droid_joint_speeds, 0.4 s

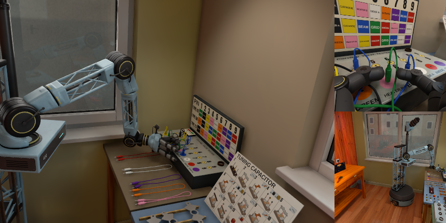R joints -38 64 7 106 50 -87 78, 758 368 870, 99 -16 -2, -16 -99 1, 20, tips 0 -23 158, 30 118 163, 0 21 160, -30 117 163. Torso joints 501. Base. Camera 609 -1118 1631, 4 93 -35, 100 -2 8

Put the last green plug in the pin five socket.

[0.12, -0.23, -0.11, 0.34, -0.70, 0.40, 0.17, 0.85, 0.000, 0.000, 0.000, 0.000, 0.008, -0.007, 0.000, -0.003, -0.001, 0.000, 0.003, -0.001, 0.000, 0.000, 0.000, 0.000]
